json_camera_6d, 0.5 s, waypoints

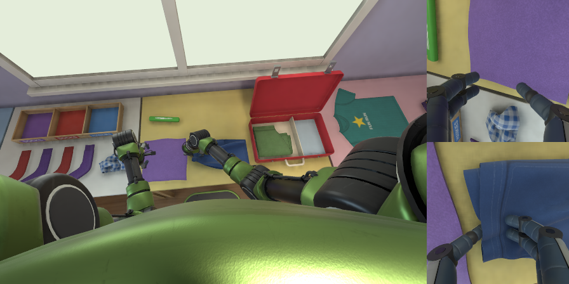R -98 70 1025, 14 34 93, 99 -14 -10, 26, tips 0 -24 145, 12 19 146, -12 19 146. L -353 67 937, -3 2 100, 9 100 -2, 54, tips 0 36 145, 12 -35 146, -12 -35 147. Base. Head -6 69. Camera 1001, 0 -36 -93
{"right": {"position": [-0.098, 0.070, 1.025], "rotation": [-0.096, -0.929, 0.358, 0.985, -0.140, -0.099], "gripper": 0.026, "thumb": [0.000, -0.024, 0.145], "index": [0.012, 0.019, 0.146], "middle": [-0.012, 0.019, 0.146]}, "left": {"position": [-0.353, 0.067, 0.937], "rotation": [0.995, -0.090, 0.034, 0.090, 0.996, -0.017], "gripper": 0.054, "thumb": [0.000, 0.036, 0.145], "index": [0.012, -0.035, 0.146], "middle": [-0.012, -0.035, 0.147]}, "base": [0.000, 0.000, 0.000], "head": [-0.098, 1.201]}

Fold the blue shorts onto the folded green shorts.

{"right": {"position": [-0.093, 0.072, 1.029], "rotation": [-0.096, -0.927, 0.363, 0.978, -0.156, -0.140], "gripper": 0.013, "thumb": [0.000, -0.020, 0.146], "index": [0.012, 0.010, 0.147], "middle": [-0.012, 0.010, 0.147]}, "left": {"position": [-0.353, 0.067, 0.937], "rotation": [0.995, -0.089, 0.034, 0.090, 0.996, -0.017], "gripper": 0.055, "thumb": [0.000, 0.036, 0.145], "index": [0.012, -0.035, 0.146], "middle": [-0.012, -0.035, 0.147]}, "base": [0.000, 0.000, 0.000], "head": [-0.096, 1.200]}
